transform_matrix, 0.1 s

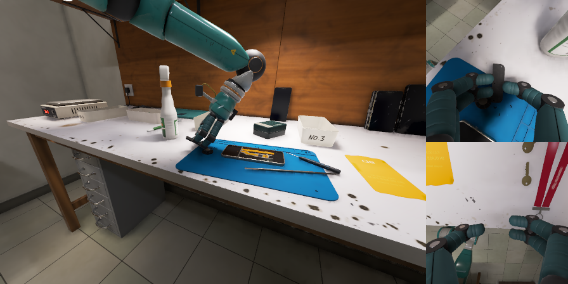R 488 -232 838, 1 -2 -100, 25 -97 3, 35, tips 0 -27 129, 12 26 130, -12 26 130. L 476 316 773, -40 43 -81, 75 67 -2, 12, tips 0 17 129, 12 -13 131, -12 -13 131. Base. Head 34 21. Camera 169 52 926, 77 53 -35, 56 -83 0
right matrix: 0.969 0.247 0.012 0.488 0.247 -0.969 -0.025 -0.232 0.005 0.027 -1.000 0.838; gripper: 0.035; thumb: 0.000 -0.027 0.129; index: 0.012 0.026 0.130; middle: -0.012 0.026 0.130
left matrix: -0.530 0.746 -0.402 0.476 0.612 0.665 0.428 0.316 0.587 -0.019 -0.810 0.773; gripper: 0.012; thumb: 0.000 0.017 0.129; index: 0.012 -0.013 0.131; middle: -0.012 -0.013 0.131
base: 0.000 0.000 0.000
head: 0.599 0.361

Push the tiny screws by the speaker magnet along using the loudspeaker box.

left matrix: -0.530 0.746 -0.402 0.478 0.612 0.665 0.428 0.315 0.587 -0.020 -0.810 0.772; gripper: 0.010; thumb: 0.000 0.015 0.129; index: 0.012 -0.012 0.130; middle: -0.012 -0.012 0.130
